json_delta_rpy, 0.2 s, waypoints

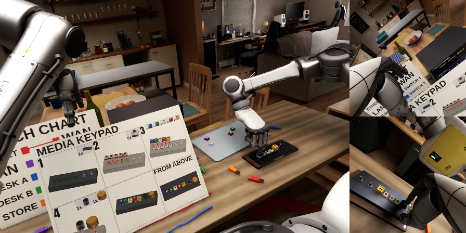R 496 -84 56, 0 0 -100, -100 -4 0, 12, tips 15 31 134, 16 71 135, 7 46 78, -11 43 71. L 535 454 332, 0 0 -100, -100 0 0, 104, tips 9 10 133, 25 -112 135, 7 -113 135, -11 -113 131. Base. Camera -8 359 516, 86 -26 -43, -34 -93 -13

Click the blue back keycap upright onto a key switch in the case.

{"right": {"position": {"x": -0.5, "y": -0.7, "z": -9.4}, "rotation": {"roll": 0.0, "pitch": -0.2, "yaw": 0.0}, "thumb": {"thumb_x": -0.4, "thumb_y": -0.1, "thumb_z": 0.0}, "index": {"index_x": -0.1, "index_y": -0.4, "index_z": 0.0}, "middle": {"middle_x": -0.5, "middle_y": 0.6, "middle_z": 1.0}, "ring": {"ring_x": 0.0, "ring_y": -0.2, "ring_z": -0.6}}, "left": {"position": {"x": -1.2, "y": -0.4, "z": 0.8}, "rotation": {"roll": 0.0, "pitch": -0.1, "yaw": 0.0}}, "base": {"forward": -0.1, "left": 0.1, "turn_left": 0.0}}
